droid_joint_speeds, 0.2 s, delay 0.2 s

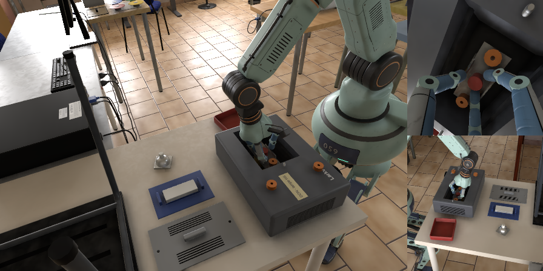R joints 18 16 113 5 57 -1, 326 -105 73, -29 11 -95, 89 -33 -31, 33, tips 0 -25 147, 22 12 146, -21 12 146. Torso joints 138. Base. Camera 825 254 664, -46 -60 -65, -74 67 -9

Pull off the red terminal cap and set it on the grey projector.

[0.00, 0.00, 0.00, 0.00, 0.00, 0.00, 0.85, 0.000, 0.017, 0.000, -0.011, -0.005, 0.001, 0.011, -0.006, 0.001, 0.000, 0.000, 0.000, 0.00]
